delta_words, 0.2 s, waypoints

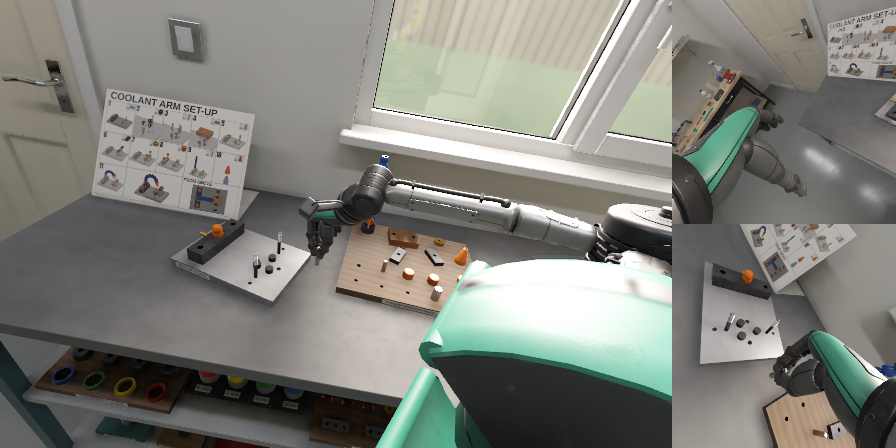R 20 393 508, 0 100 1, -52 0 85, 0, tips 15 38 124, 24 51 125, 6 56 125, -10 41 60, -21 41 54. L -357 -1 225, 0 100 0, 80 0 -60, 96, tips 15 12 123, 21 -106 124, 4 -106 125, -13 -107 122, -28 -104 102. Base. Head -53 26. Camera 488, 8 53 84, 99 -14 0

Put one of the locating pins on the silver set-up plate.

R left 33 up 2 near 4 ccw 10t500506498i499497499m500496498r500500500l500500500 L right 0 B500500500
